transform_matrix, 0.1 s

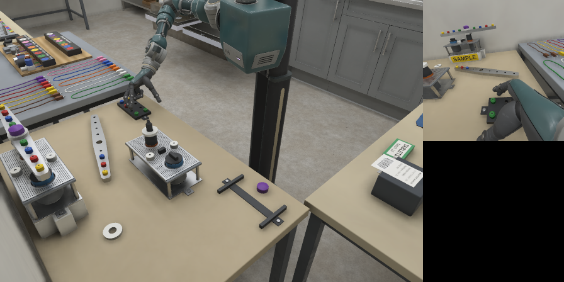R 417 -121 848, 4 70 -72, 100 -3 2, 96, tips 15 -11 123, 23 103 125, 6 100 126, -10 40 66, -21 39 59. Base. Camera 666 937 1458, -36 -71 -60, -89 46 -1
matrix: 0.005 0.999 0.039 0.417 0.716 -0.031 0.697 -0.121 0.698 0.025 -0.716 0.848; gripper: 0.096; thumb: 0.015 -0.011 0.123; index: 0.023 0.103 0.125; middle: 0.006 0.100 0.126; ring: -0.010 0.040 0.066; little: -0.021 0.039 0.059
base: 0.000 0.000 0.000

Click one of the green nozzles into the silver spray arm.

thumb: 0.015 -0.012 0.123; index: 0.024 0.106 0.124; middle: 0.006 0.106 0.125; ring: -0.010 0.040 0.065; little: -0.021 0.039 0.060
